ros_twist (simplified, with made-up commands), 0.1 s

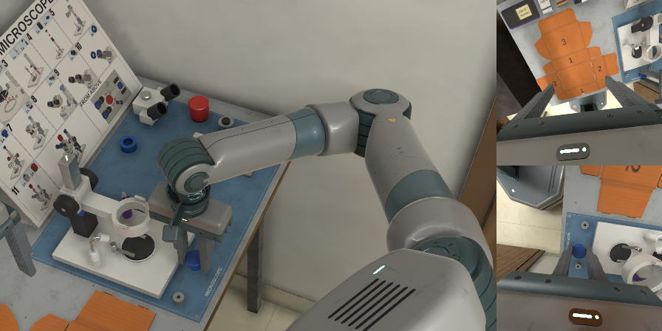R 500 -291 856, 0 0 -100, 98 18 0, 32. L 589 32 1092, 0 0 -100, 0 -100 0, 128. Base. Camera 31 258 1969, 35 -54 -77, -84 -55 0

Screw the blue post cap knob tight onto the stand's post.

right_twist: {linear: {x: 0.076, y: 0.010, z: 0.219}, angular: {x: 0.00, y: 0.00, z: 0.00}}
right_gripper: {position: 0.000}
left_twist: {linear: {x: 0.000, y: 0.000, z: 0.000}, angular: {x: 0.00, y: 0.00, z: 0.00}}
left_gripper: {position: 0.128}
cmd_vel: {linear: {x: 0.000, y: 0.000}, angular: {z: 0.00}}
